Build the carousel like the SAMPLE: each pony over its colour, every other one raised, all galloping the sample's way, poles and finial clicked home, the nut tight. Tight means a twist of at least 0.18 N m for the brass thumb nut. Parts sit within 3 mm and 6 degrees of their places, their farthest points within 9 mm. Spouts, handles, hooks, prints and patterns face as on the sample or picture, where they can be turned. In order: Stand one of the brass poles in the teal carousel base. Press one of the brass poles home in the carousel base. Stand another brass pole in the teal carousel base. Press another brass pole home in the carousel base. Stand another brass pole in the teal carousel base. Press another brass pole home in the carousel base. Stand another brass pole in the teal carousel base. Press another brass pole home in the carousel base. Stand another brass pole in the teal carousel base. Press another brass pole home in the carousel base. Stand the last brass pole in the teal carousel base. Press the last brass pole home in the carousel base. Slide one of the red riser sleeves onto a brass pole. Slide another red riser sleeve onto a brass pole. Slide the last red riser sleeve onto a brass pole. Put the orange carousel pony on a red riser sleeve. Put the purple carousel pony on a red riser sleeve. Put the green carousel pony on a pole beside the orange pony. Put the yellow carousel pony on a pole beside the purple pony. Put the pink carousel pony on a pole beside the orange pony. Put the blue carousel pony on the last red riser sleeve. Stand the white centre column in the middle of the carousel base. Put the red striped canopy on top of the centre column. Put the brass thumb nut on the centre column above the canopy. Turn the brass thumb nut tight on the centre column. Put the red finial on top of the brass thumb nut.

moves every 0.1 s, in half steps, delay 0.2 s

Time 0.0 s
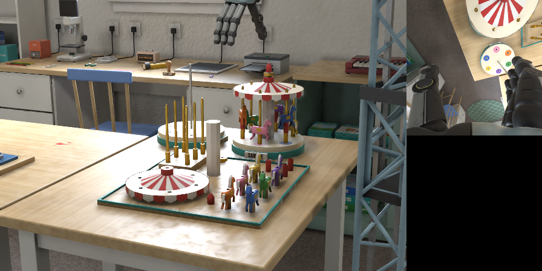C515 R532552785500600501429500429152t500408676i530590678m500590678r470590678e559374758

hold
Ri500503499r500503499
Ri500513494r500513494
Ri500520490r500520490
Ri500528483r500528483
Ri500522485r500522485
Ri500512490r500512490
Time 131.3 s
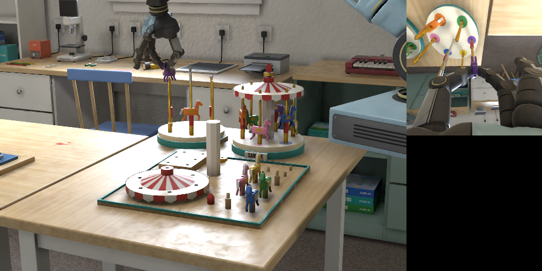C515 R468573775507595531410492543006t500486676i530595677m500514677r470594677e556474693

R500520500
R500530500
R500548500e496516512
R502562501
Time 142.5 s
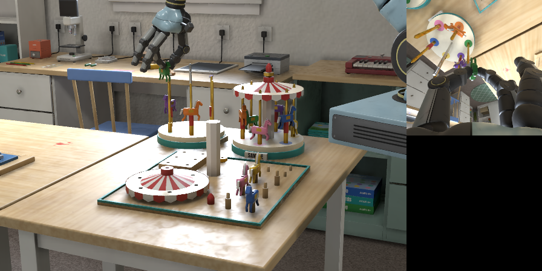C515 R471569754482597514417492444006t500485675i530595676m500514678r470595676e579458696

R503524502
R502520501
R502516501
R500516500
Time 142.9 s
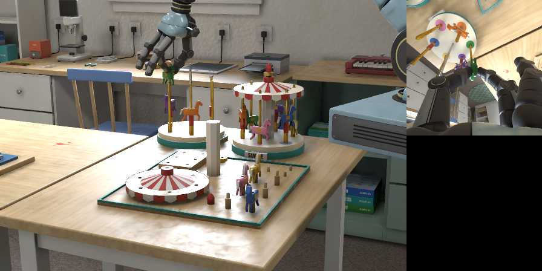C515 R474572756480597512419491443005t500485675i530595676m500514678r470595676e581458698

R500522500
R500532500
R500550500
R500564500
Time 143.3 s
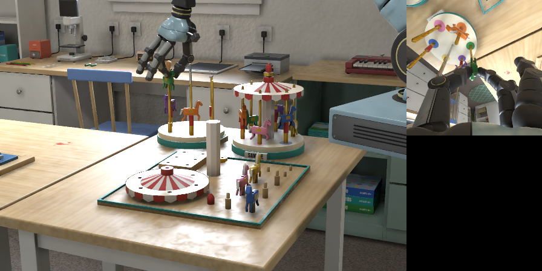C515 R474576756480597512419491443005t500485675i530595676m500514678r470595676e580459699

R501574498
R501574498
R501574498
R500572500
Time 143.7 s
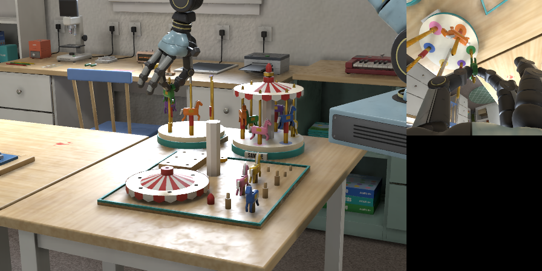C515 R474588756481597512419491443005t500485675i530595676m500514678r470595676e577464702

R500562500
R502550501t500508497m500486494
R501534498t500503499m500495498
R500520500t500499500m500501500
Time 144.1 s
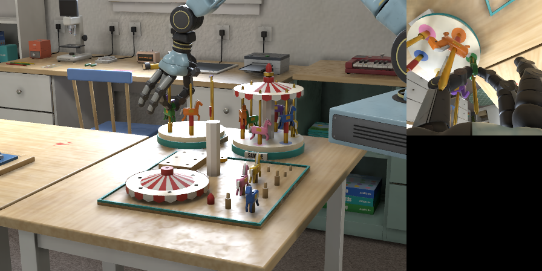C515 R474603756480597512419491443005t500485675i530595676m500514678r470595676e573470705

R498508499
Rt500499500
Rt500499500m500500499
Rt500497500m500503500
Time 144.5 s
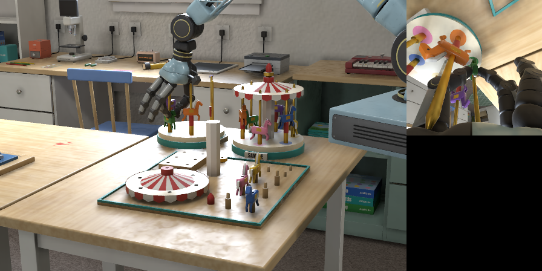C515 R474608756480597512419491443009t500484676i530595676m500516678r470595676e571472706

Rt500494500i500510495m500505500r500510495
Rt500494500i500519489m500505500r500517491
Rt500496500i500520488m500503500r500517490
Ri500519488r500516489
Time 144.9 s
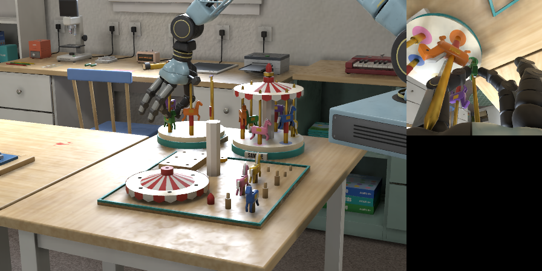C515 R474608756480597512419491443014t500481676i530596675m500518678r470597675e571472706

R500496500r500514490
R500482500i500508493
R500460500i500505496r500506495
R502428501r500502498
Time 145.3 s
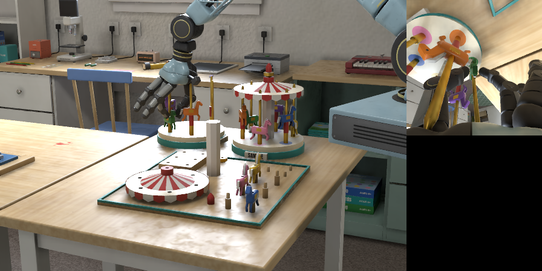C515 R474608756480597512419491443020t500477676i530619661m500521678r470618662e571472706

R503402500500498500500t500499500m500501500
R506396495498494499500r500504496
R512406484498486499500
R522422466497472498500
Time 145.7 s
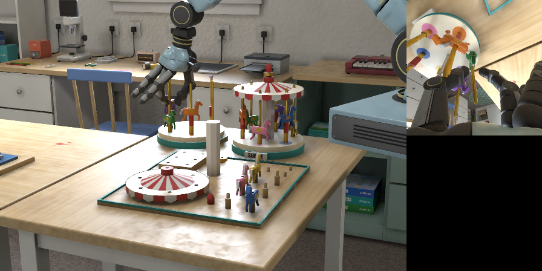C515 R474595756480597513419491442021t500477676i530625657m500521678r470621660e575466703

R534434450497458498500r500503497
R543452437495448496500
R546470430495444494500
R547484428495442494500r500503497e556482508
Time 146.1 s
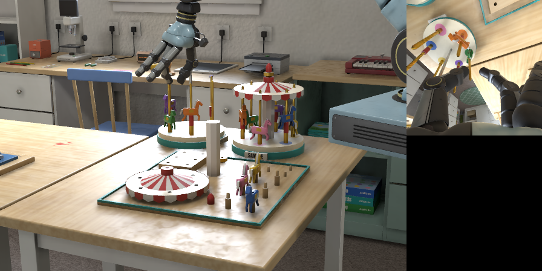C515 R478578749479597508430491429022t500476676i530625657m500521678r470621660e585457700

R547490428495442494500e552486510
R549496429496442495500
R547502425498442493500r500503497
R548508424498442493500
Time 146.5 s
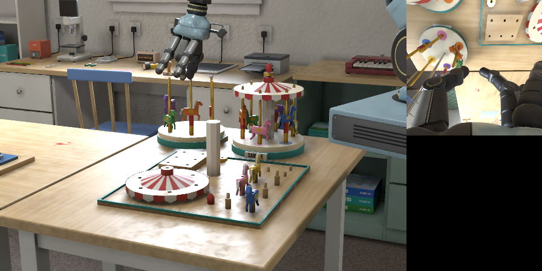C515 R488573735482598498463492407022t500476676i530625657m500521678r470620661e597452700

R548510424498442493500r500503497
R550514425498442493500r500506494
R548518424499444494500
R549522422500444493500
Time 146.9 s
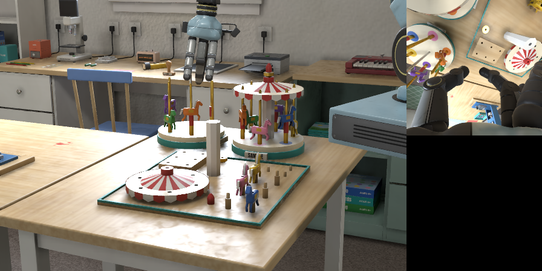C515 R498574720488599492503492400022t500476676i530625657m500521678r470618663e604449699

R549522422502446494500
R549524422502446494500
R549528422501446496500
R550532420501448496500
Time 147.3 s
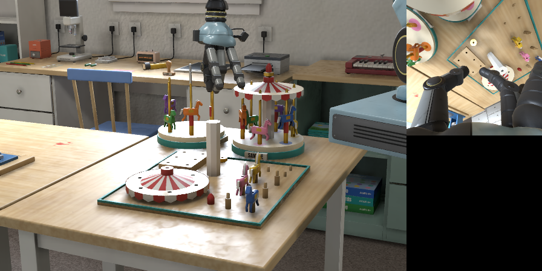C515 R508578704496599490541492409022t500476676i530625657m500521678r470619662e608447698

R550534420504450495500
R552538419504452495500
R550544418502452497500
R553552417502456497500
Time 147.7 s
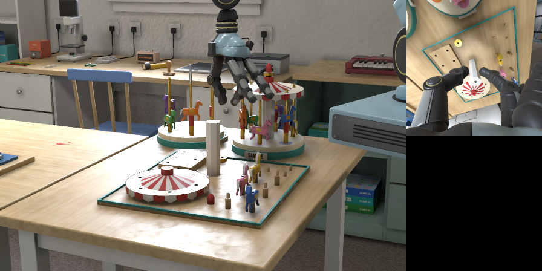C515 R519585688503600492571493430022t500476676i530625657m500521678r470619662e609445696

R553556417502462497500
R547560425501474498500
R539560439500484500500
R527550460
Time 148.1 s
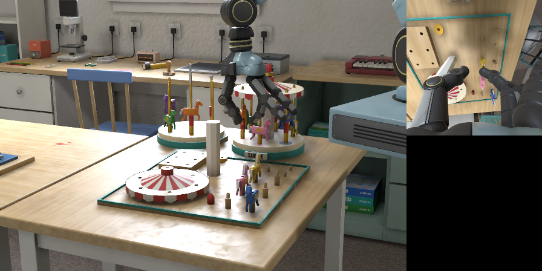C515 R530595671507600496589492456022t500476676i530625657m500521678r470619662e605444693

R516534477500498500500
R507516490
hold
hold
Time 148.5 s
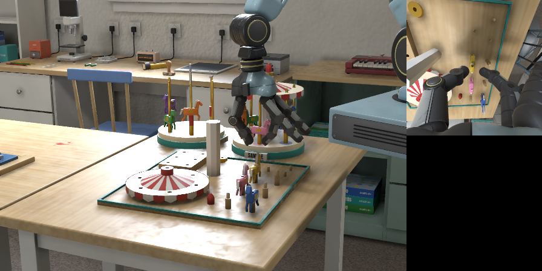C515 R536605662507600497592493462022t500476676i530625657m500521678r470619662e598446692

hold
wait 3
R501512506
R499528512
R500542510
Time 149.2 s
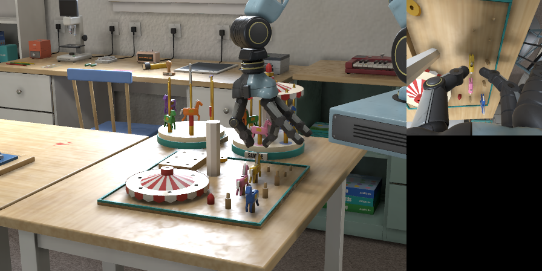C515 R536606662507600497592492462022t500476676i530625657m500521678r470619662e597446692

R499548504t500502500m500499500
R500542500t500505500m500495500
R500528500
R500512500t500505500m500495500
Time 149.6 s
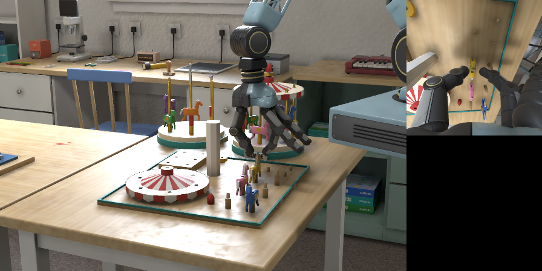C515 R536613663507600497592492462022t500476676i530625657m500521678r470619662e592451696

Rt500505500m500495500
R500500500t500505500m500495500
Rt500505500m500495500
R500498500t500502499m500496498
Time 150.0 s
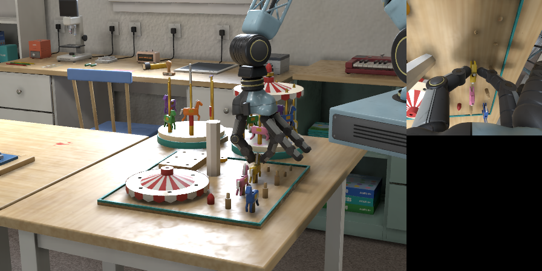C515 R536617663507600497592492462011t500482676i530625657m500516678r470619662e589453696

R500484500t500506497i500497502m500490495r500503498
R500466500t500510495i500493506m500483492r500499501
R501452498t500511495i500492506r500494504
R502446501i500492506m500483493r500491507
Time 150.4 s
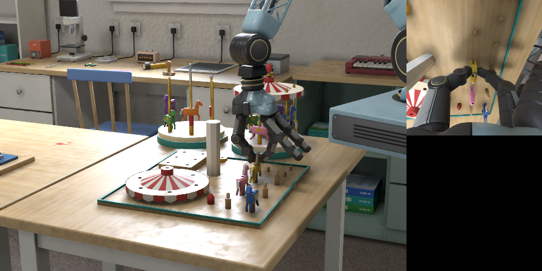C515 R536616663507600497592492462007t500484676i530624658m500514678r470619662e589452696

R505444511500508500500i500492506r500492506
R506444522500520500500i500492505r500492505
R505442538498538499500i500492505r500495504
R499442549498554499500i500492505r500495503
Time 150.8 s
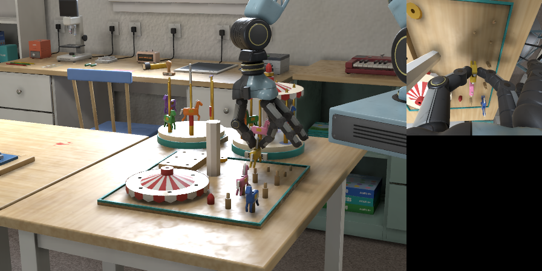C515 R536606664507600497592493461006t500485675i530614665m500513677r470613667e599446692

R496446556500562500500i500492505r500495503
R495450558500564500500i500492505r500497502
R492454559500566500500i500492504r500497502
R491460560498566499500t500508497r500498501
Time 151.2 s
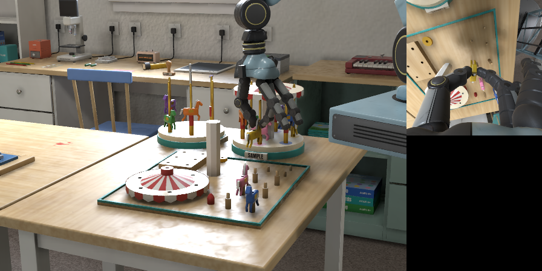C515 R536594673505600495573493432001t500486675i530605671m500510676r470606672e610439687

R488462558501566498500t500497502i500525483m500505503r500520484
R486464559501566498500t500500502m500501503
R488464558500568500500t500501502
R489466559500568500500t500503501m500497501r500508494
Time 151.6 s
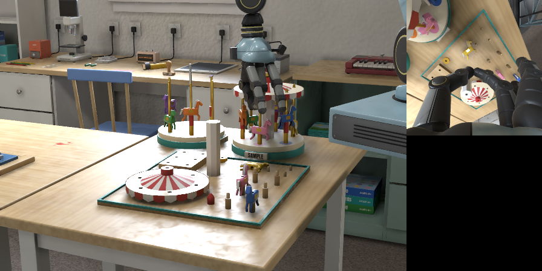C515 R534585685503600493534492406000t500488674i530603673m500507676r470606671e615435681

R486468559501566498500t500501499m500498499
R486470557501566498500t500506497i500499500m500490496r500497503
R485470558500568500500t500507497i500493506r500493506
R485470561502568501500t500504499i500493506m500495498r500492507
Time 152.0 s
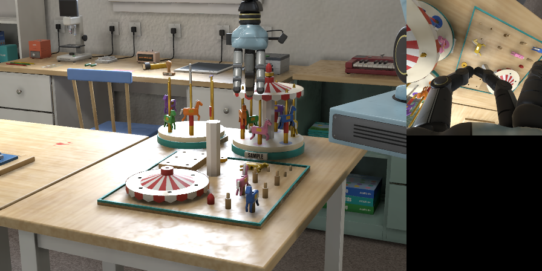C515 R532578697499600492487492401000t500488676i530623658m500509679r470626656e616433677

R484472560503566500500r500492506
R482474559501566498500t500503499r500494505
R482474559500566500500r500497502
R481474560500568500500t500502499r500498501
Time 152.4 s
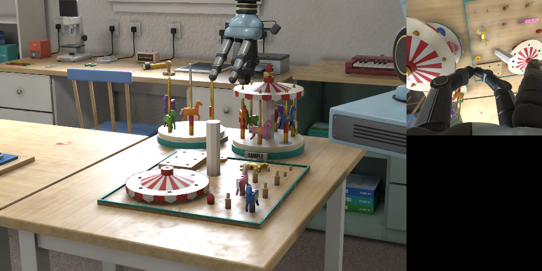C515 R528572709496600494442492419000t500488676i530616664m500508678r470618663e615433675

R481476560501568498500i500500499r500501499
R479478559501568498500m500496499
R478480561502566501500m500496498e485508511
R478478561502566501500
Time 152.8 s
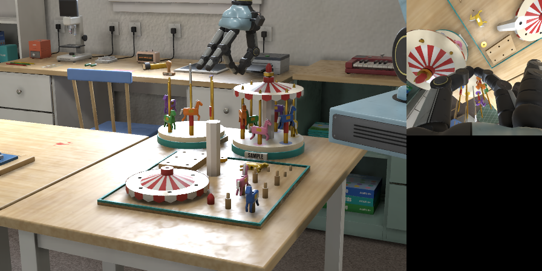C515 R524566721494600496411492455000t500488676i530616665m500508678r470610669e612433675

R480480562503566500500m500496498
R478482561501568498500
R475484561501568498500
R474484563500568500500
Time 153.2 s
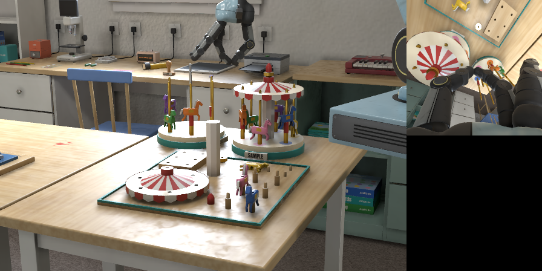C515 R520562734492600500400492501000t500488676i530611668m500508678r470613667e608435678

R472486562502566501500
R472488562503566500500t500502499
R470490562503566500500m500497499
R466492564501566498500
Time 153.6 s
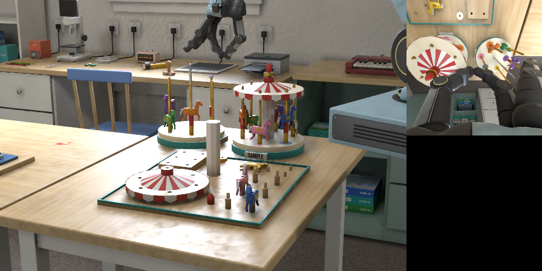C515 R515559747493600503412493547000t500488676i530611668m500508678r470613667e601438681

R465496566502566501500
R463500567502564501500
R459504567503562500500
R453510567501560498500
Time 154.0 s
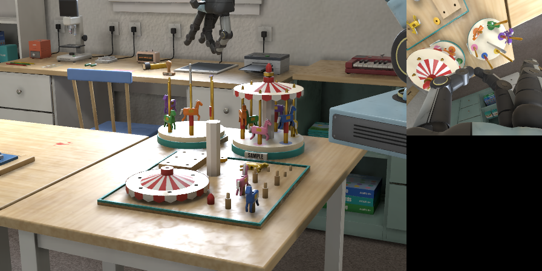C515 R508557760496600506443493582000t500488676i530611668m500508678r470613667e591444685

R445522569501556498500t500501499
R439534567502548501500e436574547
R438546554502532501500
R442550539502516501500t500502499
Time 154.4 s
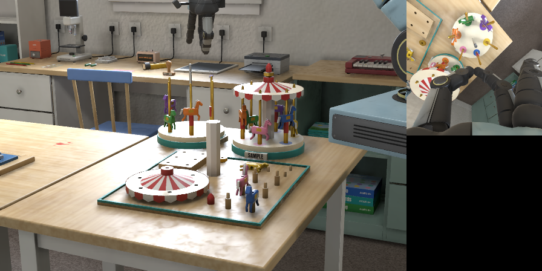C515 R499559774499600507483493598000t500488676i530611668m500508678r470613667e578455693

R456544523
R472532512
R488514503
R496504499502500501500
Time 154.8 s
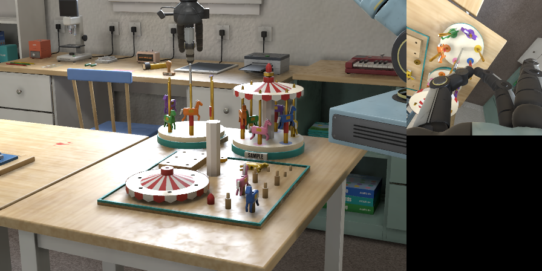C515 R487568783500600507498493600000t500487676i530611668m500508678r470613667e567470700

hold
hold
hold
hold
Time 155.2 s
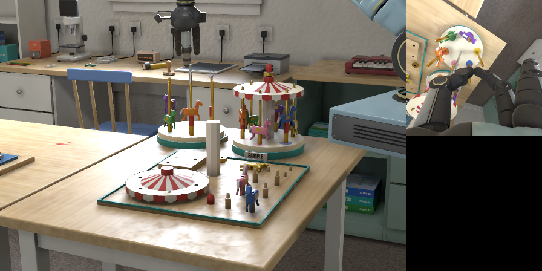C515 R485570783500600508498492600000t500487676i530611668m500508678r470613667e566471701

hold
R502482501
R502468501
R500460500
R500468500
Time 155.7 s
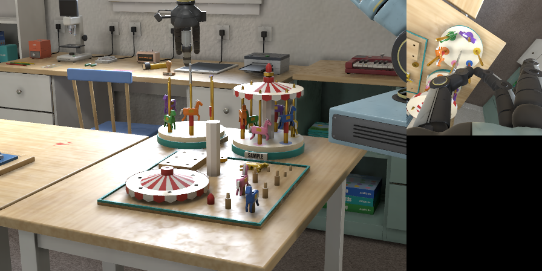C515 R485568783500600508498492600000t500487676i530611668m500508678r470613667e566471701

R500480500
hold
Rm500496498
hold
